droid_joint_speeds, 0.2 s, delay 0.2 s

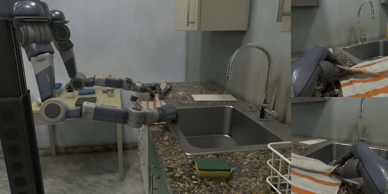R joints 48 27 -54 61 109 -34 -59, 624 -170 941, 39 67 -63, 85 -1 52, 0, tips 16 42 124, 22 50 126, 8 50 126, -13 47 122, -28 49 109. L joints 36 22 -38 62 101 -32 -62, 635 142 941, 45 -62 -65, -82 1 -57, 0, tips 12 -48 124, 22 -52 126, 2 -53 127, -12 -47 122, -28 -49 109. Torso joints 698. Base. Camera 380 -1194 1334, 12 95 -27, 99 -13 -1

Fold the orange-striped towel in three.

[0.00, 0.00, 0.00, 0.00, 0.00, 0.00, 0.00, 0.99, 0.000, 0.000, 0.000, 0.000, 0.000, 0.000, 0.000, 0.000, 0.000, 0.000, 0.000, 0.000, 0.000, 0.000, 0.000, 0.00, 0.00, 0.00, 0.00, 0.00, 0.00, 0.00, 1.00, 0.000, 0.000, 0.000, 0.000, 0.000, 0.000, 0.000, 0.000, 0.000, 0.000, 0.000, 0.000, 0.000, 0.000, 0.000, 0.000, 0.000, 0.000, 0.00]
